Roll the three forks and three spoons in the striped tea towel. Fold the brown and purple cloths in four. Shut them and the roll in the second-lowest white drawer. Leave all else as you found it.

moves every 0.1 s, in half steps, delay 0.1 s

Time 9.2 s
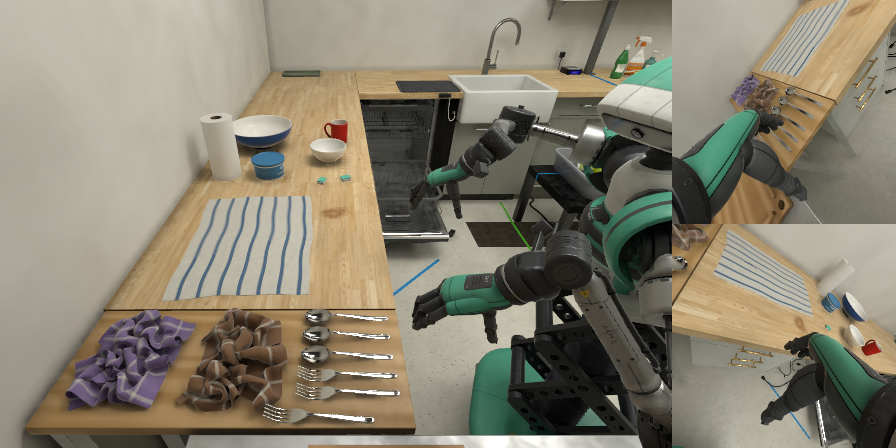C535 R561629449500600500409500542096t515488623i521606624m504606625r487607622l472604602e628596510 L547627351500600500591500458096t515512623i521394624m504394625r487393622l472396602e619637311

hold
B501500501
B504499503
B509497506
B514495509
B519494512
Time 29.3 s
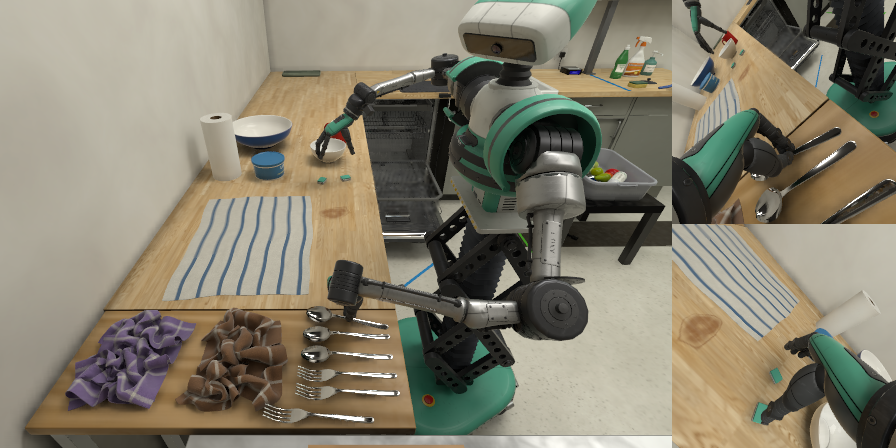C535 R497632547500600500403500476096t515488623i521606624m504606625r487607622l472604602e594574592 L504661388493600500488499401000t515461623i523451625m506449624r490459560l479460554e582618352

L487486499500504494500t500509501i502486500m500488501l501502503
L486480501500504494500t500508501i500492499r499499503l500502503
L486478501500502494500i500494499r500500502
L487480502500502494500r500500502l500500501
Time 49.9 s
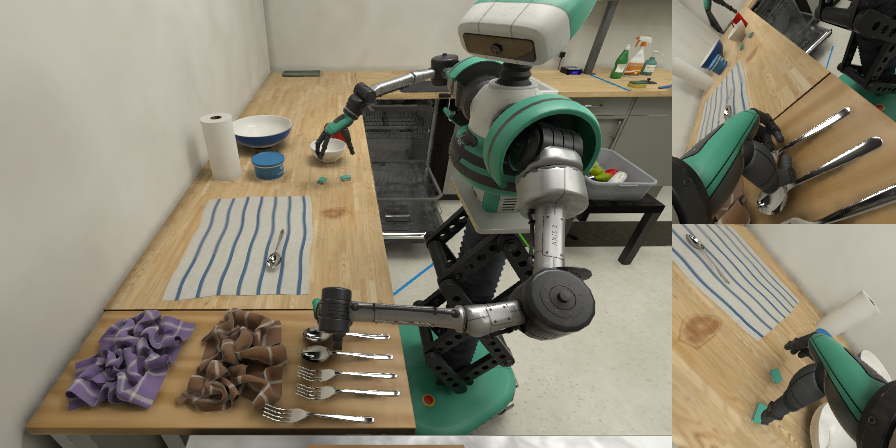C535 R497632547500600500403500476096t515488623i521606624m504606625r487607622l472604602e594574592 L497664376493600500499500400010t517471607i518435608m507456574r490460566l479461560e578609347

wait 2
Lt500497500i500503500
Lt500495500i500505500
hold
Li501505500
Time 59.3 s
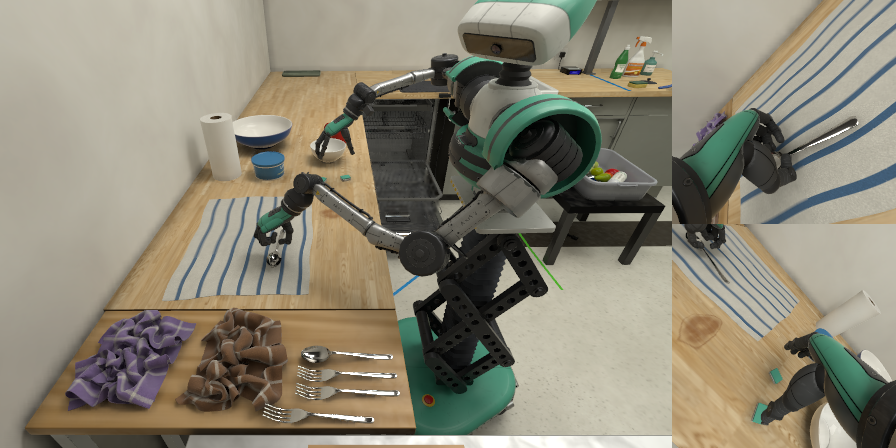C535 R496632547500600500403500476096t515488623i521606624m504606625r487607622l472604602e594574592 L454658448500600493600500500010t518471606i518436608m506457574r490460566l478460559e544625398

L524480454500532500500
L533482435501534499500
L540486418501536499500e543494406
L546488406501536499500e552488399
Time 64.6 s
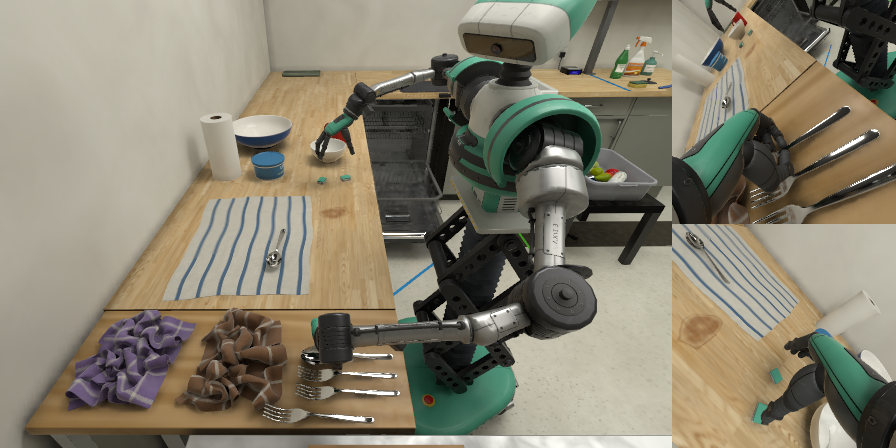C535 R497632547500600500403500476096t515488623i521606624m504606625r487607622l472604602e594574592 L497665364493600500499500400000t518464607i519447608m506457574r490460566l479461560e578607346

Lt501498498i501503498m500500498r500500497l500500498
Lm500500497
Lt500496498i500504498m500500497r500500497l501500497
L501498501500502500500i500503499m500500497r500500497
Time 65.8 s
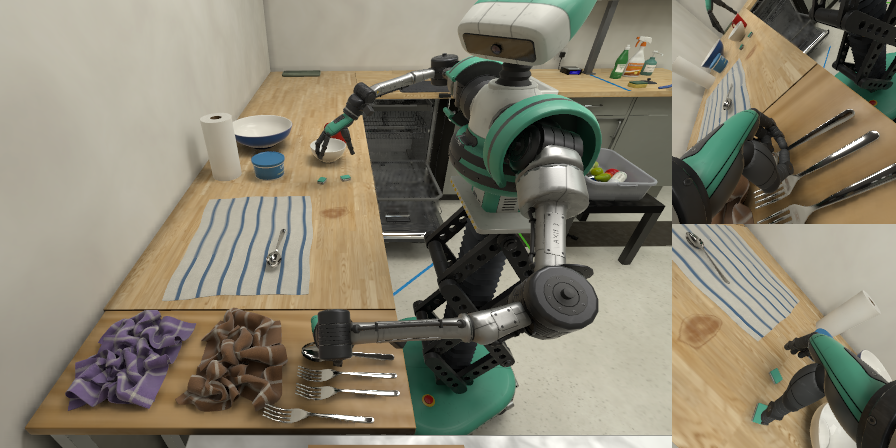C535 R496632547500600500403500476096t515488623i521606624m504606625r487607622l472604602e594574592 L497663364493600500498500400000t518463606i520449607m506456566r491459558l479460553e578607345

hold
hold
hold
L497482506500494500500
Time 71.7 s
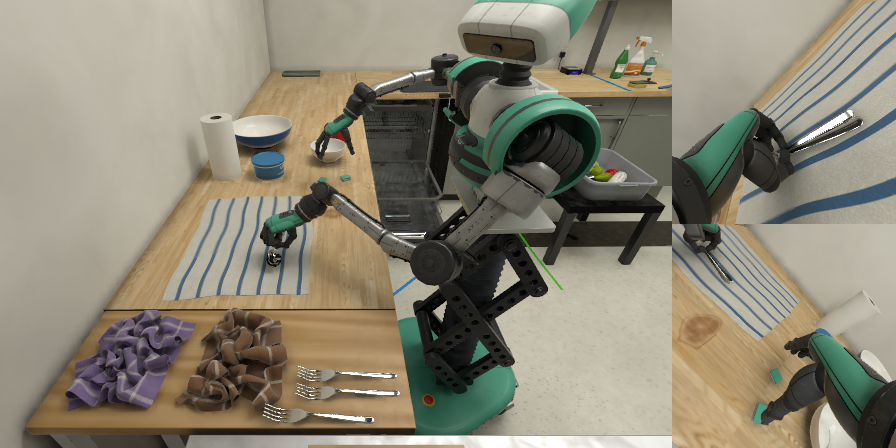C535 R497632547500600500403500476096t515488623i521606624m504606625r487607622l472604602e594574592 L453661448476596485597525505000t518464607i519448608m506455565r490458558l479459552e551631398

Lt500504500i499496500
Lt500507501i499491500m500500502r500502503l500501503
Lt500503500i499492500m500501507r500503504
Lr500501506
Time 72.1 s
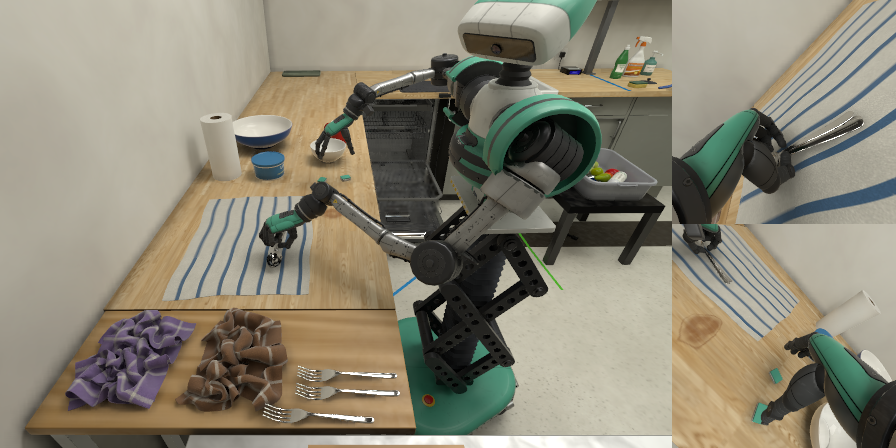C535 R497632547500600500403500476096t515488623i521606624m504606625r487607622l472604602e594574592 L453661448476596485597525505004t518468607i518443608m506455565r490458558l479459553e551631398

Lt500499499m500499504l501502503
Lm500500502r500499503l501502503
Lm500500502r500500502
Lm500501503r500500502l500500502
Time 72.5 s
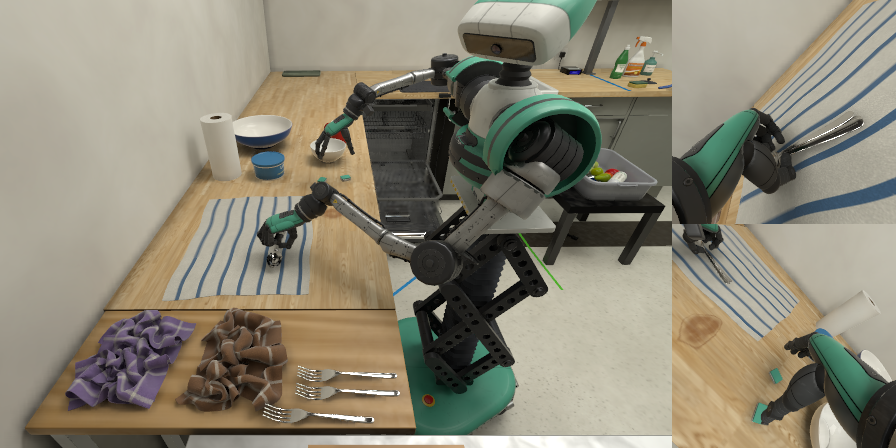C535 R497632547500600500403500476096t515488623i521606624m504606625r487607622l472604602e594574592 L453661448476596485597525505008t518469606i518437608m506456572r490460564l479462557e551631398

Lm500500502
Lm500500501
L500486500l500499501
L500464500e488490492
L503456494501492499500
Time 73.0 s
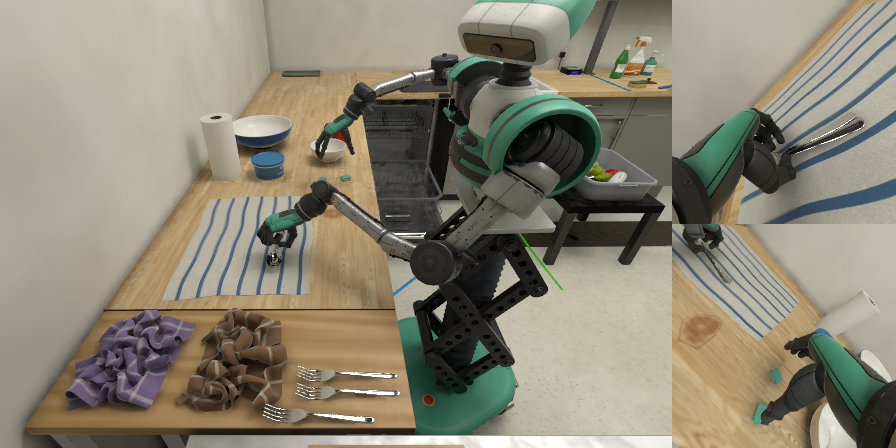C535 R497632547500600500403500476096t515488623i521606624m504606625r487607622l472604602e594574592 L453659448476596485597525505007t518469606i518437608m506456574r490460566l478461559e551631398

L505468488506480497500
L512482475510470493500
L518486460510466493500
L525488444510466493500
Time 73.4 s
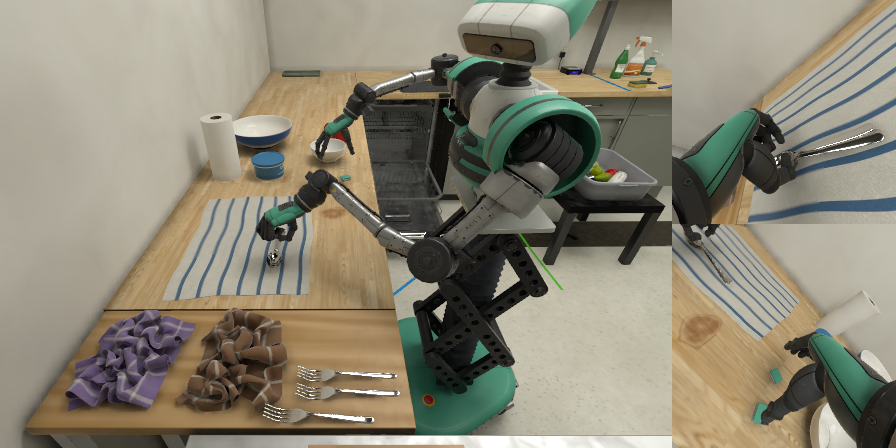C535 R497632547500600500403500476096t515488623i521606624m504606625r487607622l472604602e594574592 L455653444481597486595522521007t518469606i518437608m506456574r490460566l478461559e549630399

L531490431510466493500
L536492419511466491500
L540494412511464491500
L543496406510464493500
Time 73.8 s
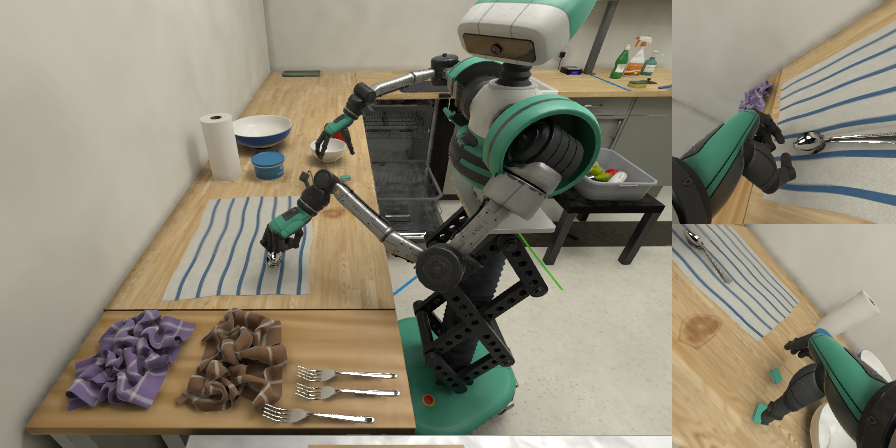C535 R497632547500600500403500476096t515488623i521606624m504606625r487607622l472604602e594574592 L462651430489599490588514545007t518469606i518437608m506456574r490460566l478461559e553632395

L544496405510466493500e531508460
L547498405511466491500e529504459
L544498405511464491500
L543500409507464493500
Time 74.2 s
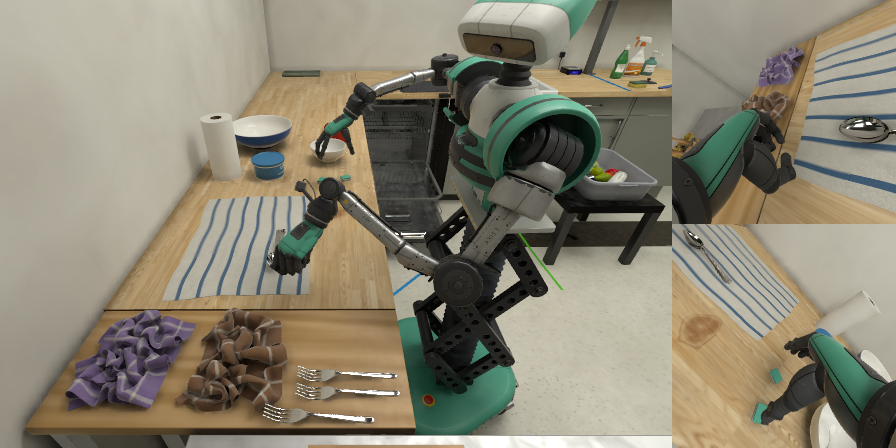C535 R497632547500600500403500476096t515488623i521606624m504606625r487607622l472604602e594574592 L472651411496600497575505566007t518469606i518437608m506456574r490460566l478461559e559634387

L542500413504464496500
L542502416504464498500
L543506415501464501500
L546510415499462501500
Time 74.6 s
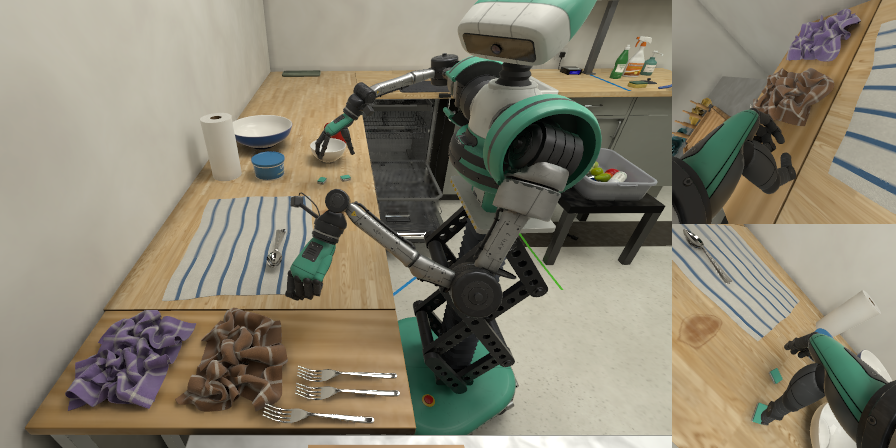C535 R496632547500600500403500476096t515488623i521606624m504606625r487607622l472604602e594574592 L480651393499600501555500584007t518469606i518437608m506456574r490460566l478461559e566636382

L547512413499462501500
L547516413501464501500e541502476
L547518410500464503500e541500476
L549520409500462503500e542500478
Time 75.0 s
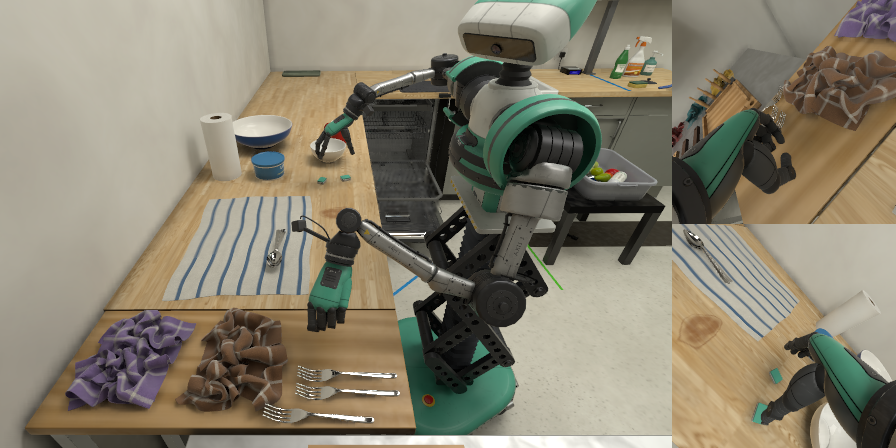C535 R497632547500600500403500476096t515488623i521606624m504606625r487607622l472604602e594574592 L490654374497600501531500595007t518469606i518437608m506456574r490460566l478461559e575637377

L549522409500462503500
L543520420500468500500
L534516436500476500500
L520510461500484500500
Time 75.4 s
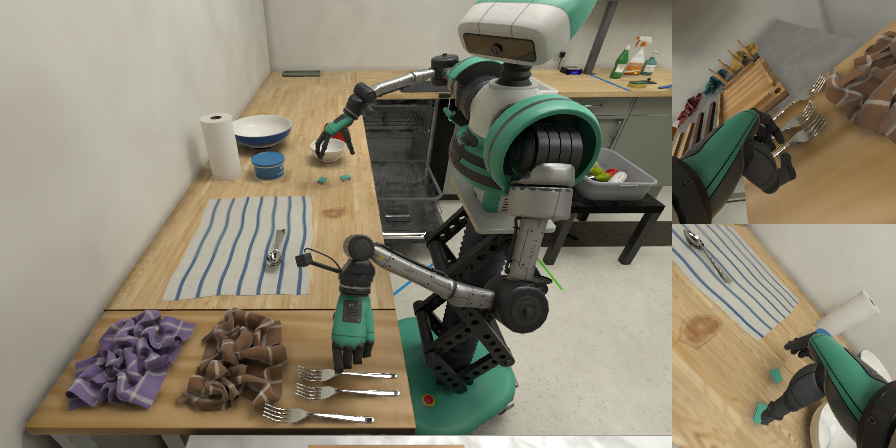C535 R497632547500600500403500476096t515488623i521606624m504606625r487607622l472604602e594574592 L499658357495600500507500600007t518469606i518437608m506456574r490460566l478461559e584637374

L509504484
hold
hold
hold
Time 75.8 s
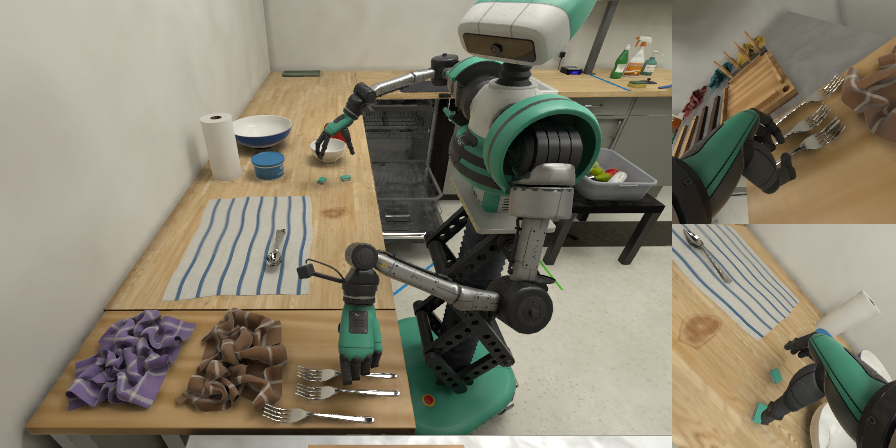C535 R497632547500600500403500476096t515488623i521606624m504606625r487607622l472604602e594574592 L501659353495600500502500600007t518469606i518437608m506456574r490460566l478461559e586637373

L500502500
L499506501
L499510501
L499512501
L500512503
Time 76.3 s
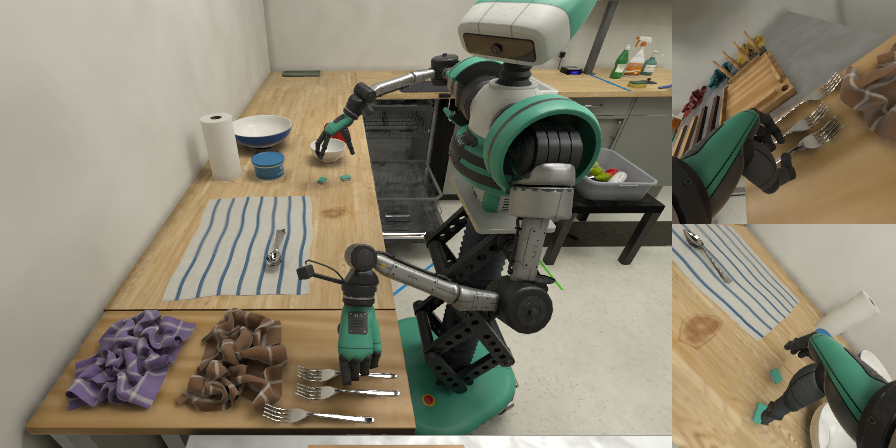C535 R497632547500600500403500476096t515488623i521606624m504606625r487607622l472604602e594574592 L501660353495600500502500600007t518469606i518437608m506456574r490460566l478461559e586637374

L500512503
L500512503
L500512503499500501500
L499510501
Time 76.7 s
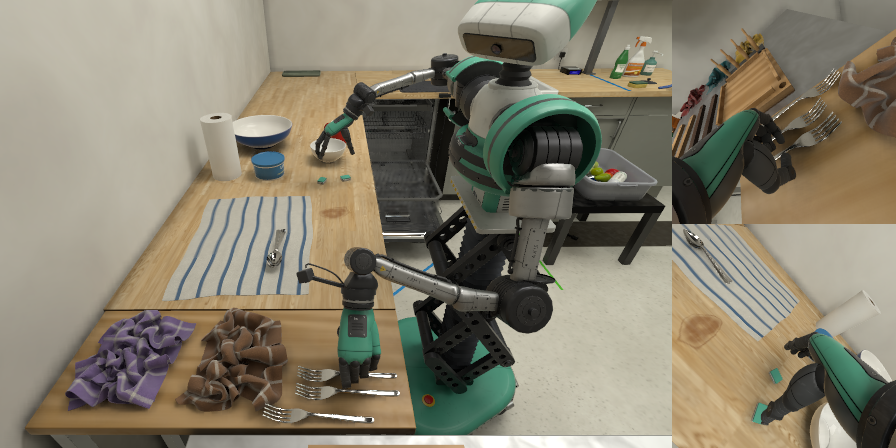C535 R497632547500600500403500476096t515488623i521606624m504606625r487607622l472604602e594574592 L501663354495600500502500600007t518469606i518437608m506456574r490460566l478461559e586638374

L499508501
hold
hold
hold
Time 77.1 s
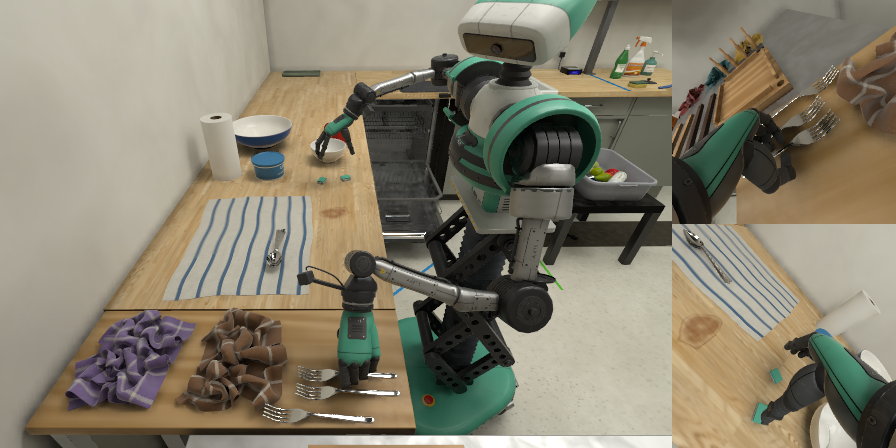C535 R497632547500600500403500476096t515488623i521606624m504606625r487607622l472604602e594574592 L501665354494600499502501600007t518469606i518437608m506456574r490460566l478461559e587638375

Lt500496500i501505500
Lt500495500
Li501505500
Li500505500
Lt500499500i500505500
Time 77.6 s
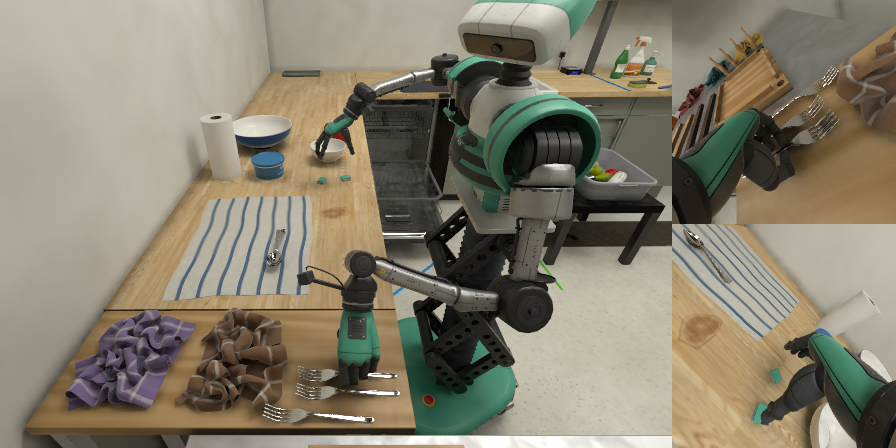C535 R497632547500600500403500476096t515488623i521606624m504606625r487607622l472604602e594574592 L501665354494600499502501600000t518465606i519442608m506456574r490460566l478461559e587638375

Lt500499500i500505500
Lt500498500i500500499
Lt500497500
Lt500496500i500498500
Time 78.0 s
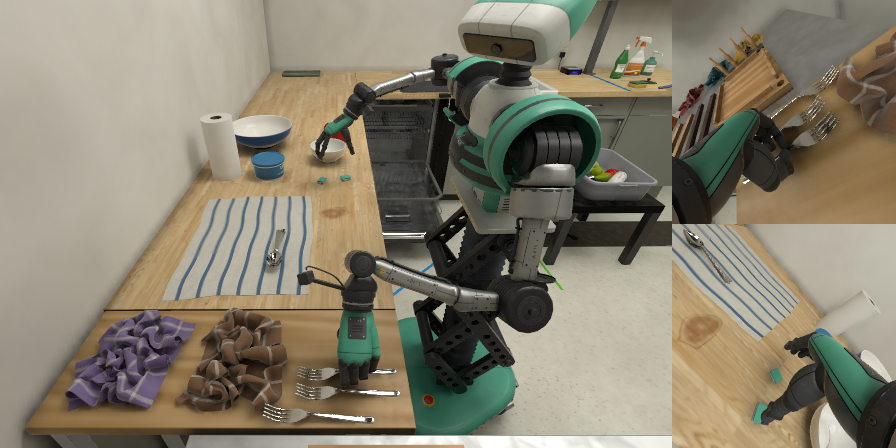C535 R497632547500600500403500476096t515488623i521606624m504606625r487607622l472604602e594574592 L501665354494600499502501600000t518463607i519446608m506456574r490460566l478461559e587638375

Lt500496500
Lt500496500
Lt500499499i500503499m500500499r500500499
Lt500498498i500505498m500500497r500500497l501500497
L500496500i501505498
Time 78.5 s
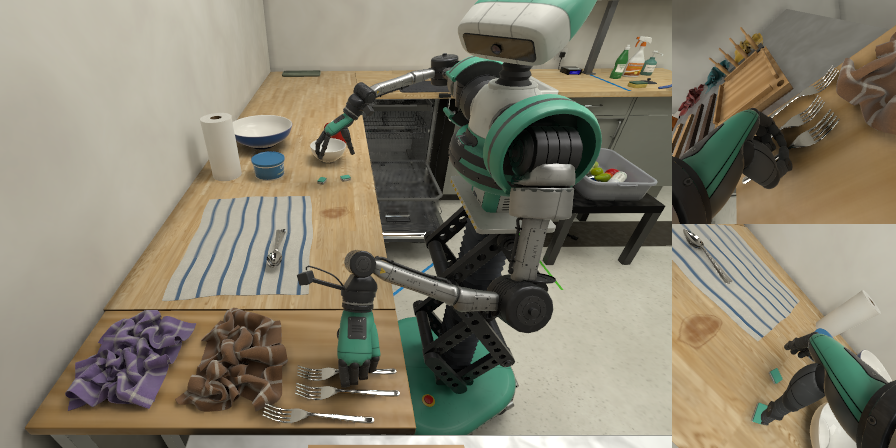C535 R497632547500600500403500476096t515488623i521606624m504606625r487607622l472604602e594574592 L501665354494600499502501600000t518458606i519445608m506456574r490460566l478461559e587638375

L500490500i500503499m500500497r500500497
L500482500t500499499i500501499m500500497r500500497l500500498
L501480501m500500497l500499498
L500484500i500501499r500499498
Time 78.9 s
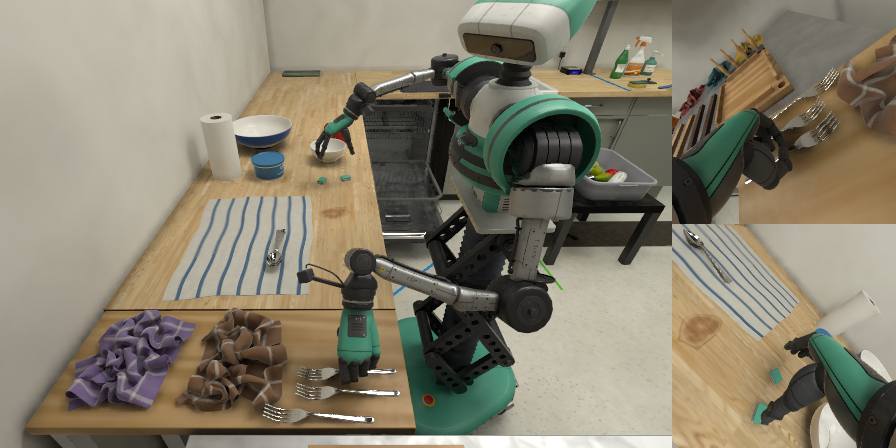C535 R497632547500600500403500476096t515488623i521606624m504606625r487607622l472604602e594574592 L501663354494600499502501600000t518459606i519447607m506456570r490460562l479461556e586638375

L500490500
L500496500
hold
hold
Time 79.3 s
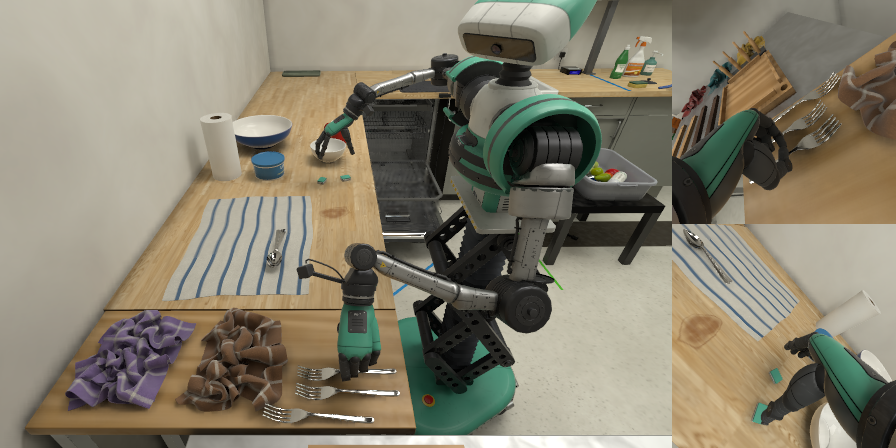C535 R497632547500600500403500476096t515488623i521606624m504606625r487607622l472604602e594574592 L501661354494600499502501600000t517459606i519447607m507456568r490459560l479460555e586638374

L500500500499498499500t500499500i500501500
L499502501t500502500i500497500m500500502r500500502l500500502
L499504504496496499500t500507501i499493500m500500505r500499503
L499506504494496500500t500509500i499491500m500500505r500500504
L500504503494496500500m500501503r500500502l500500502
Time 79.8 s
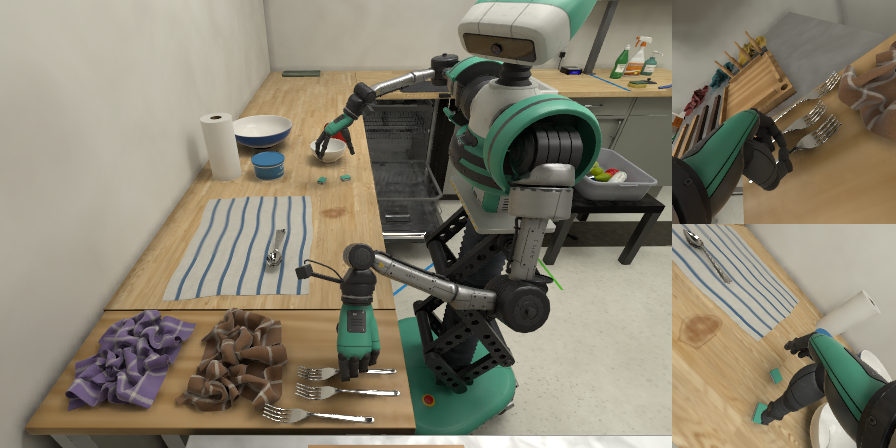C535 R497632547500600500403500476096t515488623i521606624m504606625r487607622l472604602e594574592 L501661355495600498500502600000t517461606i519444607m507456570r490459562l479460556e585638375

L500504503497496500500t500504500m500500502r500500502
Lr500501502
Ll500500501
hold
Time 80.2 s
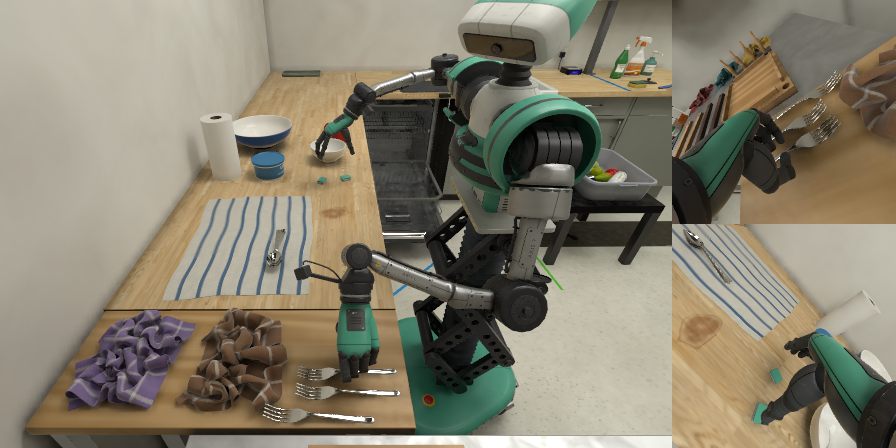C535 R497632547500600500403500476096t515488623i521606624m504606625r487607622l472604602e594574592 L501662355495600495498505600006t517468606i518438607m507457574r490459565l478460558e584638375

Ll500501501
Ll501501501
L501502499
L501506499
L500510500
L500512500497502500500
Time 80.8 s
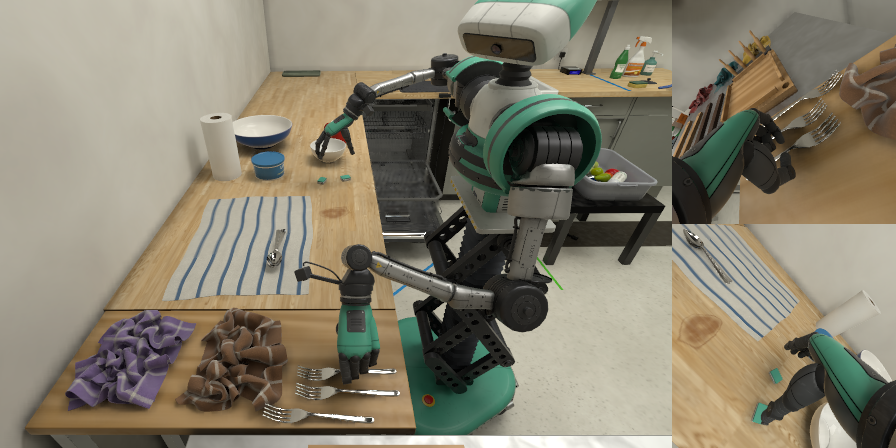C535 R497632547500600500403500476096t515488623i521606624m504606625r487607622l472604602e594574592 L501663355495600495498505600007t517468606i518437608m507456574r490460566l479461559e585638376

L501512501
L501510501
L500506500
hold
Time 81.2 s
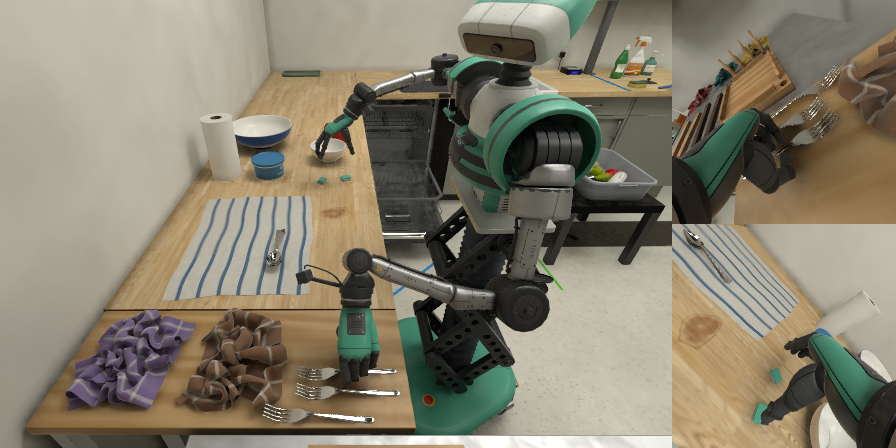C535 R497632547500600500403500476096t515488623i521606624m504606625r487607622l472604602e594574592 L501665355495600494499506600007t517468606i518437608m507456574r490460566l479461559e586639376

hold
Lt500499500i500501500
Lt500495500i500505500
hold
Li500505500
Li501505500
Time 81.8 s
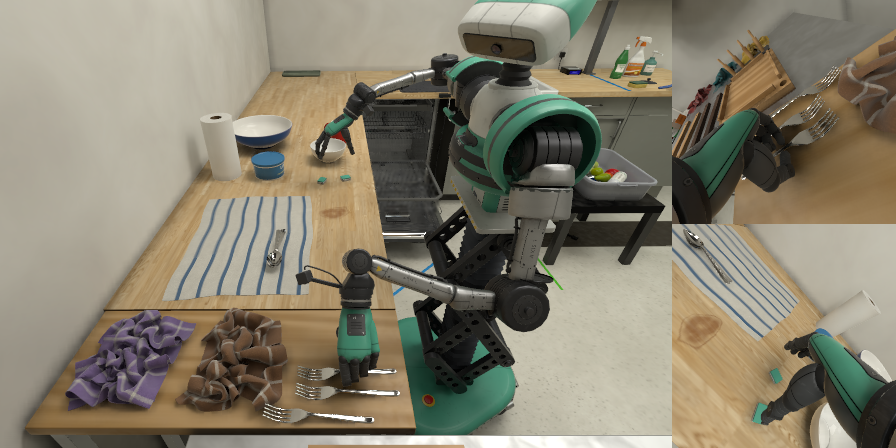C535 R497632547500600500403500476096t515488623i521606624m504606625r487607622l472604602e594574592 L501665355495600494498506600001t517465606i518441608m507456574r490460566l479461559e586639376

Li501505500
Lt500499500i501505500
Lt500502500i500501500
Lt500499499i500502499m500500499r500500499l500500499
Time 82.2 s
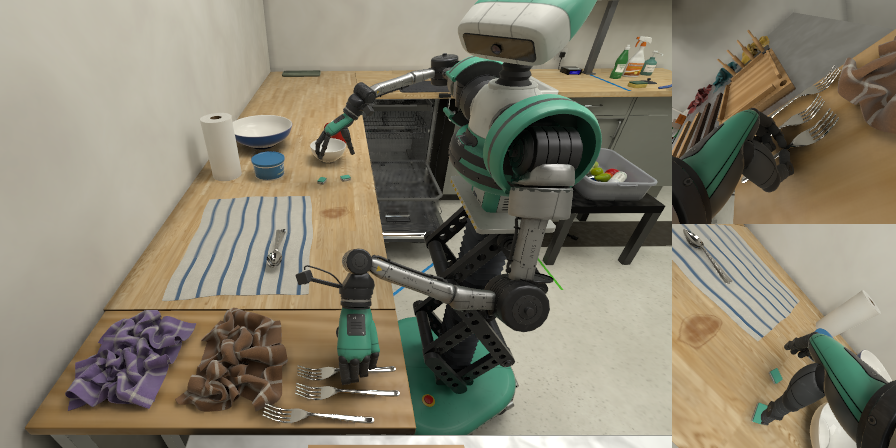C535 R497632547500600500403500476096t515488623i521606624m504606625r487607622l472604602e594574592 L501665355495600494498506600000t517464606i519446608m507456574r490460566l479461559e586639376

Lt500497498i500503498m500500497r500500497l500500497
Lt501496498i501504497
Li501504498m500500497r500500497l501500497
Lm500500497r500500497l501499498
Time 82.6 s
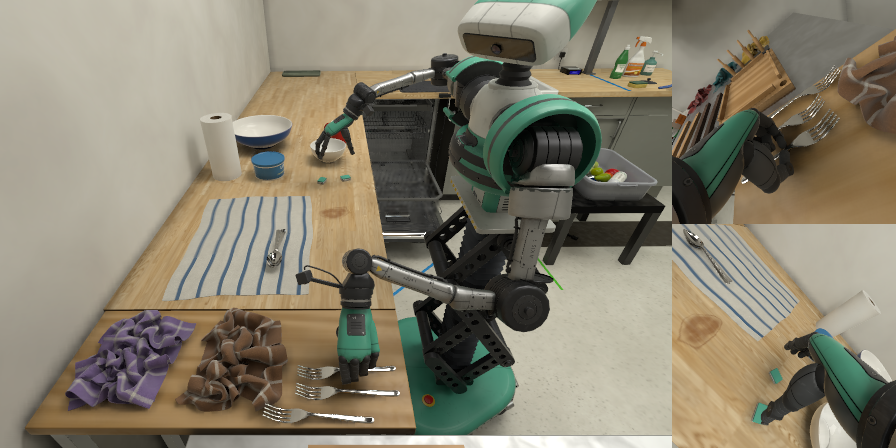C535 R497632547500600500403500476096t515488623i521606624m504606625r487607622l472604602e594574592 L501665355495600494498506600000t517464606i519446608m507456572r490460563l479461557e586639376

Lm500500497l500499498
Lm500500497r500500497l500500498
Lm500500497l500500498
L500494500
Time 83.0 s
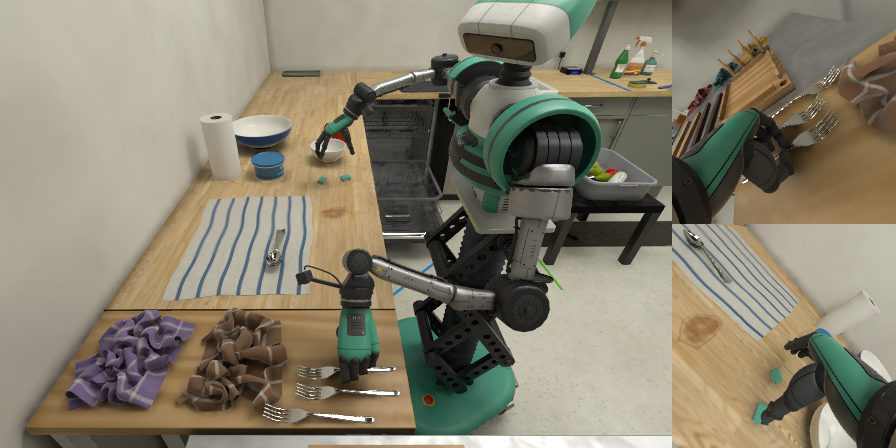C535 R497632547500600500403500476096t515488623i521606624m504606625r487607622l472604602e594574592 L501665355495600494498506600000t518464606i519447608m507456568r491460560l479460554e586639376

L500486500m500500497r499499498l500499499
L500480500e495494490
L500480500
L500486500m500499499r500499499l500499499
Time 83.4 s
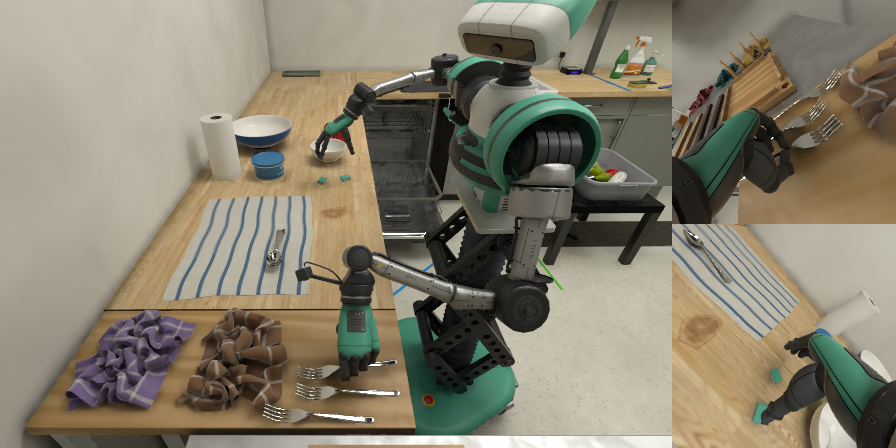C535 R497632547500600500403500476096t515488623i521606624m504606625r487607622l472604602e594574592 L501662355495600494498506600000t518464606i519447608m507456565r490459558l479459553e585638375

hold
hold
hold
L501496501500500503500
L501494501502502507500
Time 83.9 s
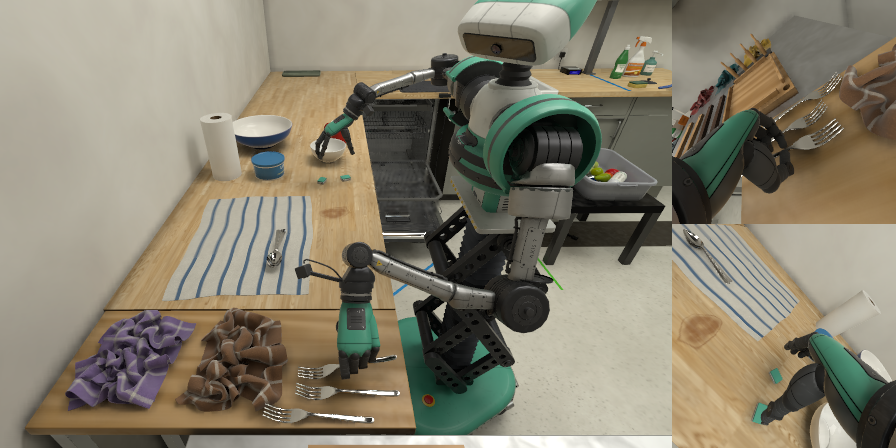C535 R497632547500600500403500476096t515488623i521606624m504606625r487607622l472604602e594574592 L501661355495600494498506600000t518464606i519447608m507455564r490459558l478458552e585638374

L501490501500502511500
L501488501501502514500
L502488504501502514500
L502486504501504514500
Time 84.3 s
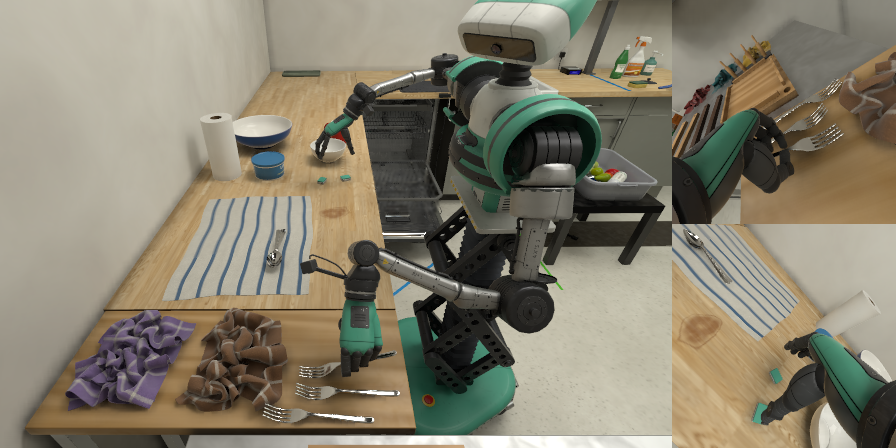C535 R497632547500600500403500476096t515488623i521606624m504606625r487607622l472604602e594574592 L501660355488599495499505600000t518464606i519447608m507455564r490459558l478458552e588638375

L502486504501504514500
L500488503501502514500
L501490501500502511500
L501492501500502508500
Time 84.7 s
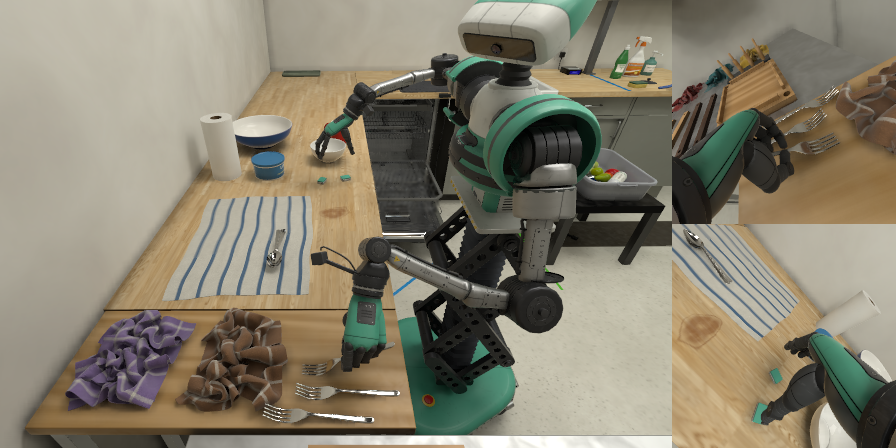C535 R497632547500600500403500476096t515488623i521606624m504606625r487607622l472604602e594574592 L500657356478597496501505600000t518464606i519447608m507455564r490459558l478458552e592639375

hold
L500498500499500501500
hold
hold
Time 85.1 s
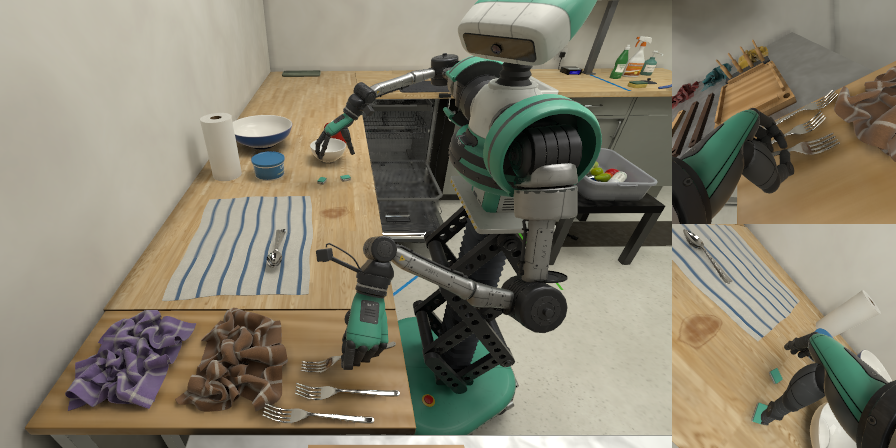C535 R497632547500600500403500476096t515488623i521606624m504606625r487607622l472604602e594574592 L500656356474596496502505600000t518464606i519447608m507455564r490459558l478458552e594639376

L500504500500500497500
L499508499500498494500
L499514499501498490500
L499518499501498487500
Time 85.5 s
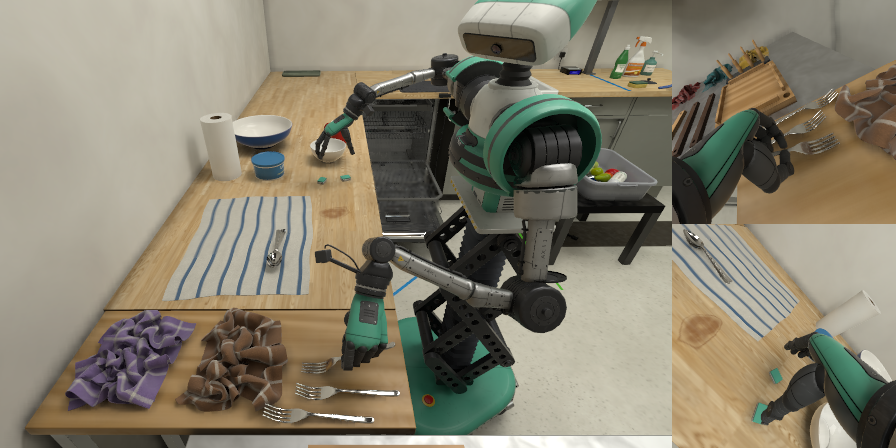C535 R497632547500600500403500476096t515488623i521606624m504606625r487607622l472604602e594574592 L500657356476597495501505600000t518464606i519447608m507455564r490459558l478458552e593639375

L500520497499496486500
L500520497499496486500
L500522500501496484500
L500520500499498486500t500496499r500499500
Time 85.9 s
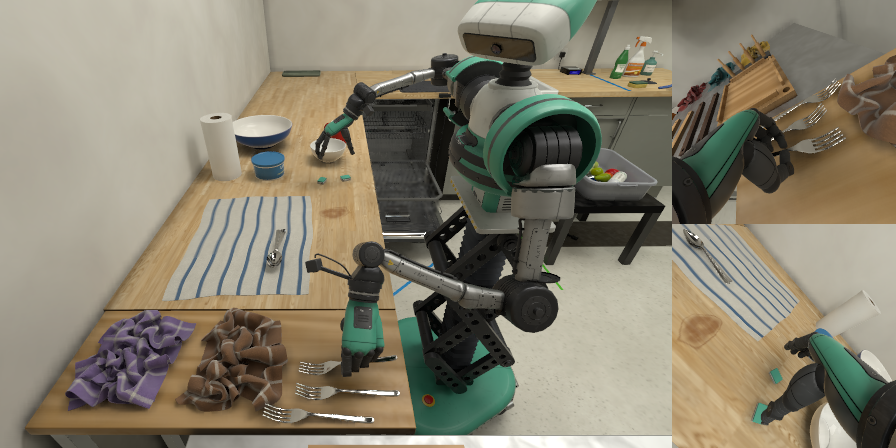C535 R497632547500600500403500476096t515488623i521606624m504606625r487607622l472604602e594574592 L501661356485599495499505600000t518464606i519447608m507455564r490459558l478458552e589639376

L499518499500498489500i500502499
L499512499500498492500
Lt500498499i500503499
Lt500497499
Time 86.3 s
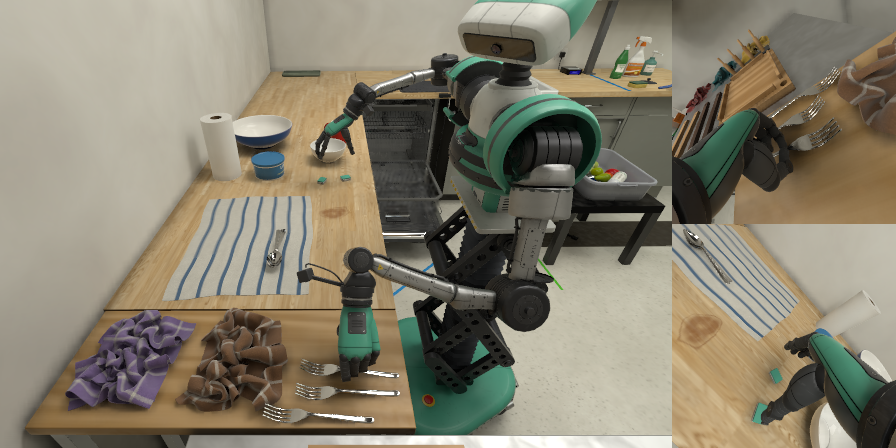C535 R497632547500600500403500476096t515488623i521606624m504606625r487607622l472604602e594574592 L501665356494600495498505600000t518461605i519449607m507455564r490458558l478458552e586639376

hold
Lt500499500i500500499m500500502r500500501l501501501
L500500500t500503500i499495500m500499504r500502503l500500503
Lt500506501i499490501m500501505r500502507l500501504
Lt500506501i499490501m499501508r500500505l500501503
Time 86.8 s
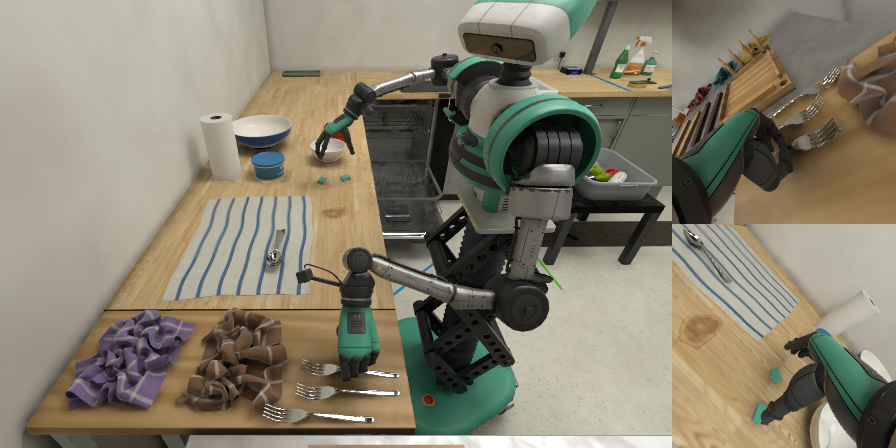C535 R497632547500600500403500476096t515488623i521606624m504606625r487607622l472604602e594574592 L501665356495600494498505600000t518461605i519448607m507455566r490458559l479459553e586639376

Lr500500504l500501502
Lm500501504r500500502l500500502
Lt500501500m500500502l500500502
Lr500500502
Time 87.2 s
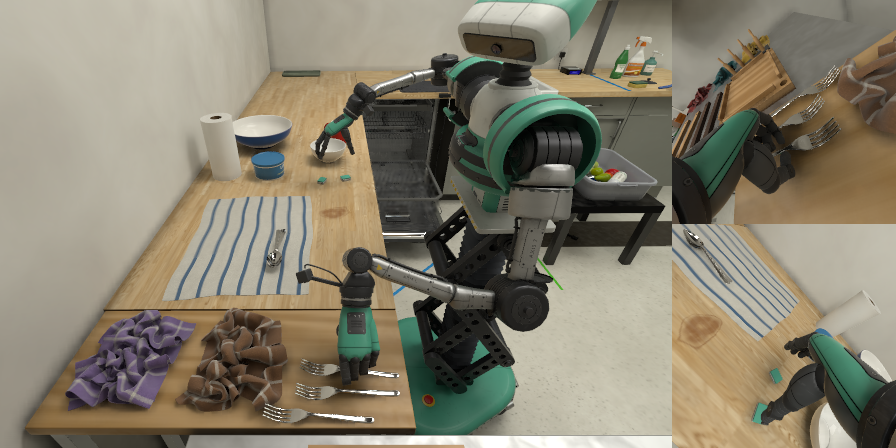C535 R497632547500600500403500476096t515488623i521606624m504606625r487607622l472604602e594574592 L501665356495600494498505600005t518467606i518438608m506457574r490460565l478460557e586639376

Lr500500501l500500501
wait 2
L500500500500504497500l501501501
L497502500500510494500
L496504502501514493500
L496504502501514493500
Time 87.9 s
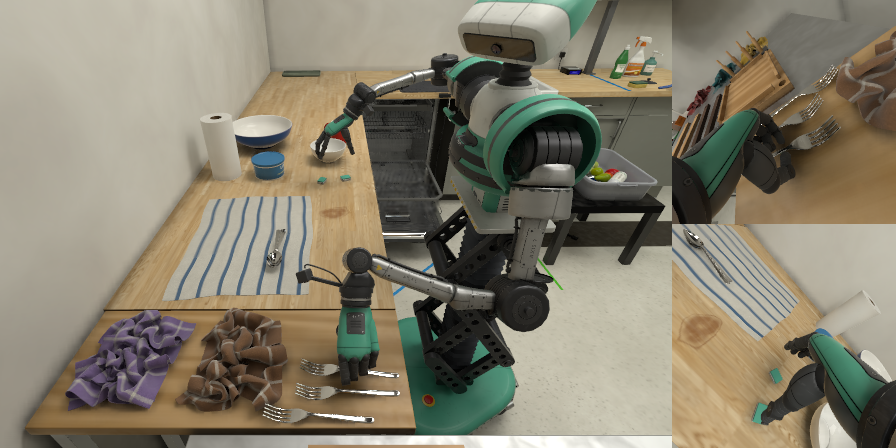C535 R497632547500600500403500476096t515488623i521606624m504606625r487607622l472604602e594574592 L501665356496600494501506600006t518468606i518438608m506456574r490460566l479461559e586638376

L497504503500510494500
L499502501
hold
hold
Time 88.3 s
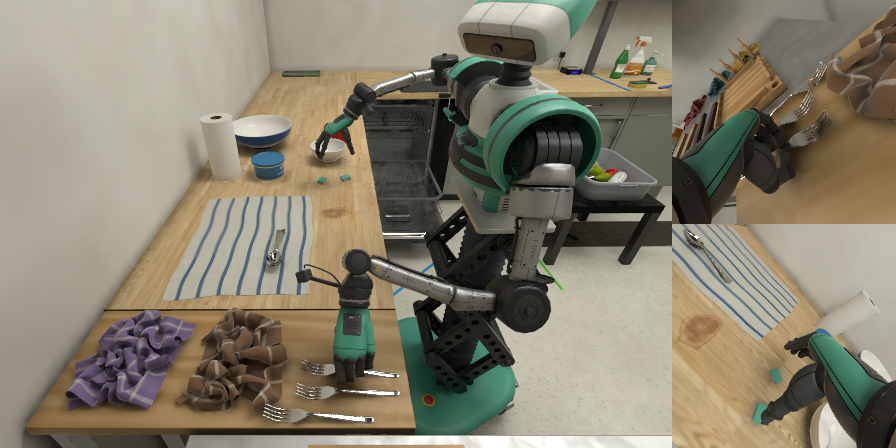C535 R497632547500600500403500476096t515488623i521606624m504606625r487607622l472604602e594574592 L500666356500600495509505599006t518468606i518438608m506456574r490460566l479461559e585638375

Lt500496500i500504500
Lt500495500i500505500
L500498500i500505500
Li501505500
Li501505500
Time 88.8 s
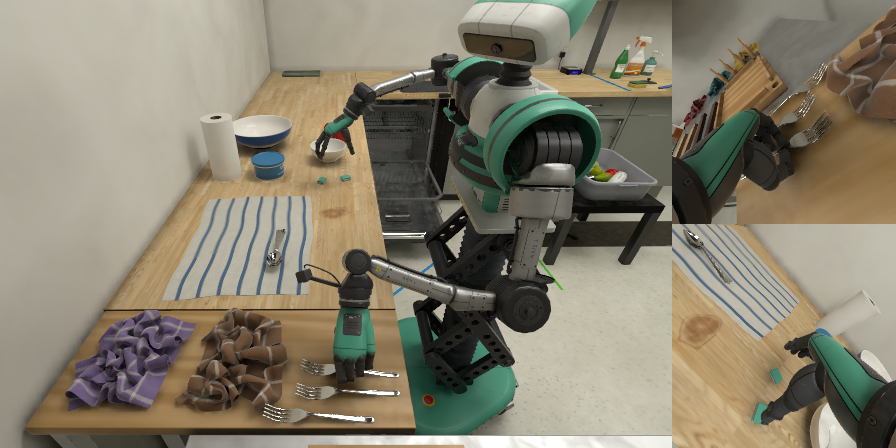C535 R497632547500600500403500476096t515488623i521606624m504606625r487607622l472604602e594574592 L500666356500600495508505600000t518463606i518443608m506456574r490460566l479461559e585638375

Lt500499500i501505500
Lt500502499i500501499
Lt500499498i500502498m500500498r500500498l500500499
Lm500500497r500500497l500500497
Lt500497499i500504498m500500497
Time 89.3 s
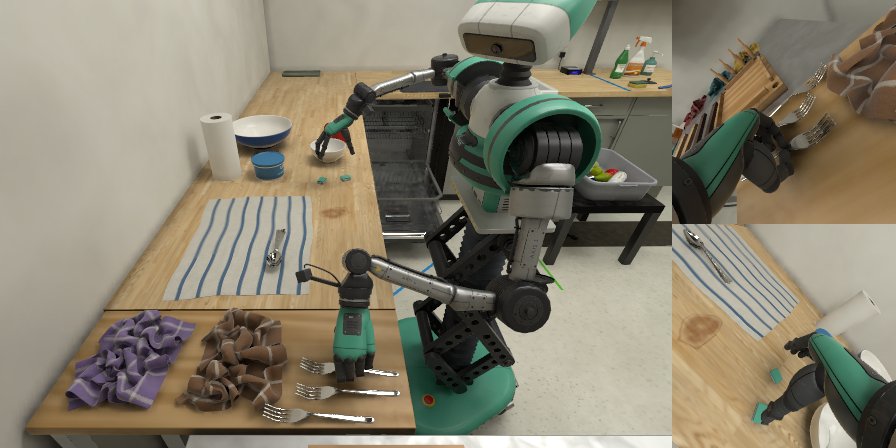C535 R497632547500600500403500476096t515488623i521606624m504606625r487607622l472604602e594574592 L500666356500600495508505600000t518464605i519446607m506456573r490460565l479461559e585638375

Lm500500497r500500497
Lm500500497r500500497l501499498
Lm500500497l501499498
L500498500m500500497r500500497l500499498
L500492500m500500497l500500498
